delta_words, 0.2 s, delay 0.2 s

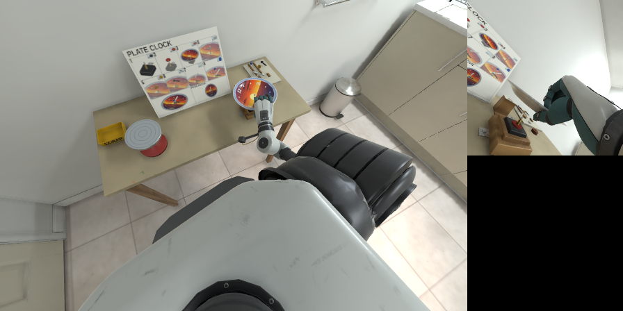R 105 543 518, -3 46 89, -11 -88 45, 1, tips 18 20 127, 21 36 92, 7 35 101, -10 37 105, -28 77 109. Base. Head -35 65. Camera 1505, 0 91 42, 100 0 0

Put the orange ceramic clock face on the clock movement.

R left 2 down 5 near 2 tipaway 0 close 1t503538491i500494496m502493490l500499500 E501500
